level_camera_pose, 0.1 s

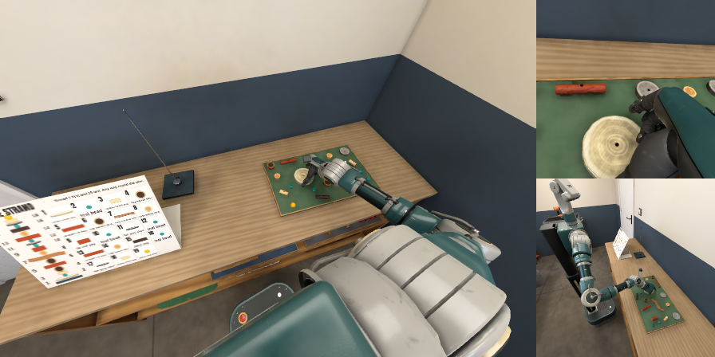R 168 646 479, -36 93 10, 27 1 96, 72, tips 15 -12 123, 15 106 124, 6 44 75, -10 41 66, -21 39 59. Base. Head -28 55. Camera 688, 0 82 58, 100 0 0
R542662370464593510527501596072t500500500i500500500m500500500r500500500l500500500 B500500500 E500500

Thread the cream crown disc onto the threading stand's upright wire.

R542663370464593510527501596071m500499500l501500500
